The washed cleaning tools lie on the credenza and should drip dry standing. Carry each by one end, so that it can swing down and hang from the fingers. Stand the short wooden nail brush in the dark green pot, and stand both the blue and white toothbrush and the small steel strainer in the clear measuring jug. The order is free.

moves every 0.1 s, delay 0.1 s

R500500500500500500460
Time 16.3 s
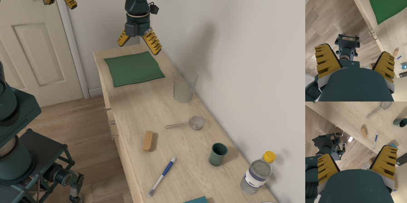C544 R495594412500600500591500460087e421521376 L405592497500600500591500459087e332528457

R502506500500496500460
R506515500500489500460
R511526500500481500500
R514535500500475500500
R516540501500471500463
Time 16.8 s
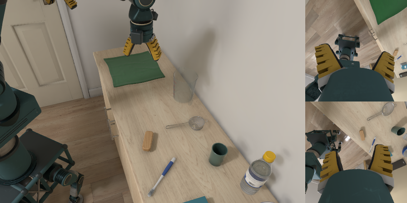C544 R498603412500600500598500483050e427524379 L405592497500600500591500459087e332528457

R516543501500468500500
R517544501500468499500
R517542500500469499500
R517542500500469500500
R517544500500468500500
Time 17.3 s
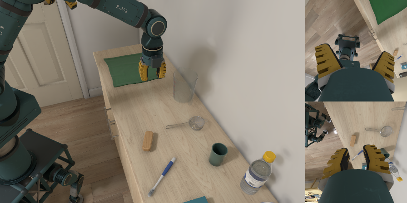C544 R507626412499600500592501538036e440535383 L405592497500600500591500459087e332528457

R517544501501468499500
R516542501501468499500
R516542500500468500500
R517542501500468500500
R517543501500469499500
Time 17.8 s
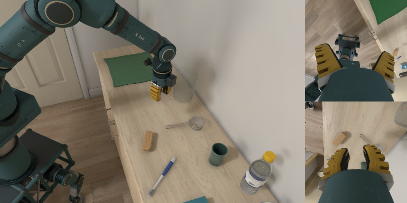C544 R516648413499600500556501583036e453550385 L405592497500600500591500459087e332528457

R517544500500469499500
R516541500500469499500
R516541501501470500500
R514534500500475500500
R510526500500481499500
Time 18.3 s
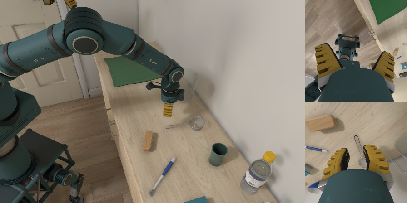C544 R524669413499600500507500600036e463570385 L405592497500600500591500459087e332528457

R505514501500488499500
R502506501
R501501500
hold
hold
R500505500
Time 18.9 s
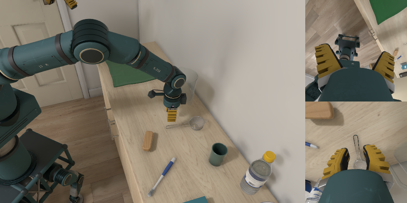C544 R526673413500600500496500600036e464573385 L405592497500600500591500459087e332528457

R500515500
R500526500
R499534499
R499535499
R500531500
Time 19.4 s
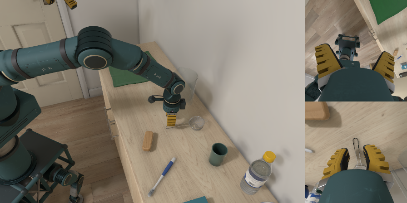C544 R526684413500600500496500600036e467583386 L405592497500600500591500459087e332528457

R500524500
R500516500
R500510500
hold
hold
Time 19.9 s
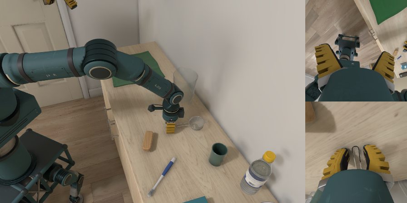C544 R526693413500600500496500600036e468589387 L405592497500600500591500459087e332528457

R500503500500500500490
R500503500500500500490
R500503500500500500490
R500503499500500500490
R500503499500500500490
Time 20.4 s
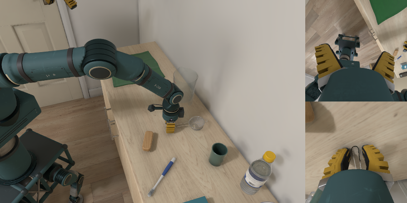C544 R526693413500600500496500600030e468589387 L405592497500600500591500459087e332528457

R500503499500500500490
R500503499500500500490
R499503500500500500492
hold
R499503500
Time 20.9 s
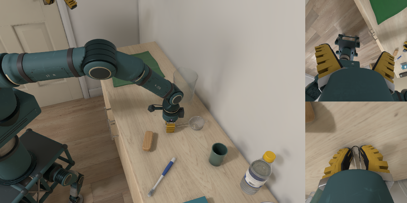C544 R526693413501600500496500600022e468589386 L405592497500600500591500459087e332528457

hold
hold
hold
R500503500500500501495
hold
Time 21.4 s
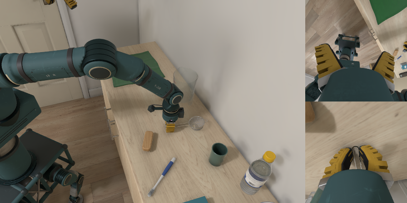C544 R526693413500600500496500600017e468589386 L405592497500600500591500459087e332528457

hold
R500493500
R501482500
R503467501
R505458501
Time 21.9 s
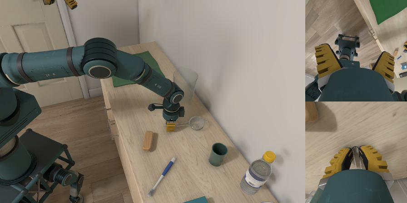C544 R526689413500600500496500600017e467584386 L405592497500600500591500459087e332528457

R508452501
R512451500
R517450500
R519454500
R521459501
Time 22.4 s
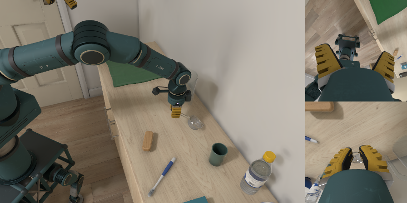C544 R532664413500600500496500600017e464573384 L405592497500600500591500459087e332528457

R521461502500501500500
R515464506500508502500
R508467511500516503500
R502471515500522505500
R499473516501524506500
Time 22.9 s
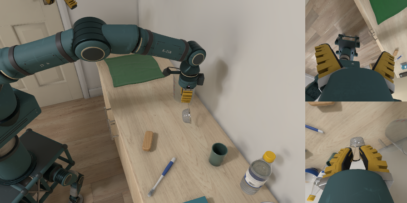C544 R539645416497600501512500599017e464573389 L405592497500600500591500459087e332528457

R498475515501525506500
R498475516502525505500
R498475517503525505500
R498474517503525505500
R498475515503525505500
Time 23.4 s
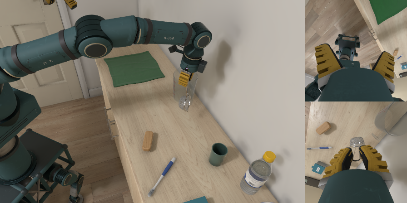C544 R538631425489599508554500584017e464575395 L405592497500600500591500459087e332528457

R498475516504525505500
R497475516505525504500
R498475516505525504500
R498476516505526503500
R499479517505526503500
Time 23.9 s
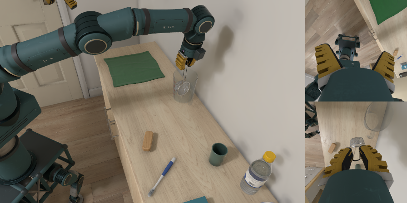C544 R537618433487597521586500552017e463572396 L405592497500600500591500459087e332528457

R499483517505525502500
R500486517506524501500
R501489516505523501500
R502492515505522501500
R503496515505522500500
